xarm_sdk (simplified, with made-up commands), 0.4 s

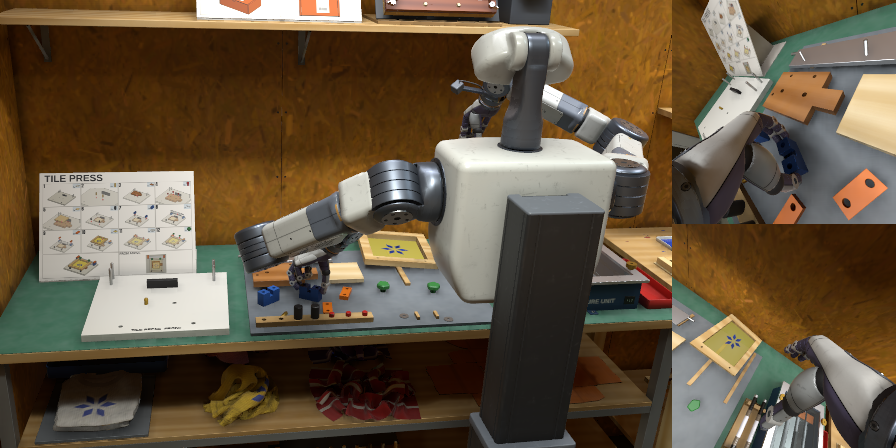R 612 -125 405, 0 0 -100, 100 0 0, 96, tips 15 -12 123, 21 106 124, 4 106 125, -13 107 122, -28 104 102. L 540 307 45, 0 0 -100, -54 -84 0, 56, tips 15 -10 125, 24 -81 125, 6 -81 126, -10 -42 56, -22 -42 51. Base. Camera -1130 549 869, 92 -17 -36, -17 -99 4
right.set_servo_cartesian([612.3, -124.7, 405.5, -180.0, 0.0, 90.0])
right.set_gripper_position(850)
right.move_thumb(14.9, -12.0, 123.1)
right.move_index(21.1, 105.6, 124.2)
right.move_middle(3.9, 106.3, 125.3)
right.move_ring(-12.5, 106.7, 121.6)
right.move_little(-28.2, 104.3, 102.2)
left.set_servo_cartesian([540.2, 306.8, 45.4, 180.0, 0.0, -32.7])
left.set_gripper_position(494)
left.move_thumb(15.1, -10.5, 124.6)
left.move_index(23.6, -81.1, 125.4)
left.move_middle(6.5, -81.2, 125.6)
left.move_ring(-10.1, -41.6, 56.4)
left.move_little(-21.8, -41.7, 51.3)
base.move(0.0, 0.0, 0.0)

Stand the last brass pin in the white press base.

right.set_servo_cartesian([612.5, -124.8, 405.7, -180.0, 0.0, 90.0])
left.set_servo_cartesian([540.2, 306.7, 46.8, 180.0, 0.0, -32.7])
left.set_gripper_position(612)
left.move_thumb(15.0, -4.4, 124.6)
left.move_index(23.6, -89.3, 125.4)
left.move_middle(6.5, -89.3, 125.6)
left.move_ring(-10.1, -40.5, 64.9)
left.move_little(-21.4, -39.0, 56.8)
base.move(0.0, 0.1, 0.0)
